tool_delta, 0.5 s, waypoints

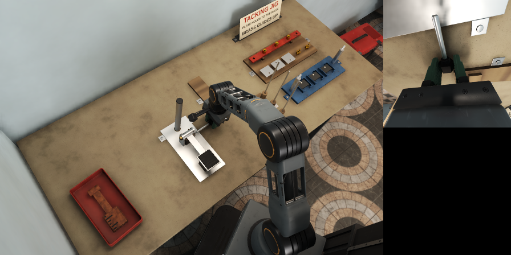R 165 1062 595, -2 100 -2, -61 0 80, 28. Base. Camera 1088, 7 88 47, 100 -8 0

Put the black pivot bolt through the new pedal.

R512499469500504500473 B500500500
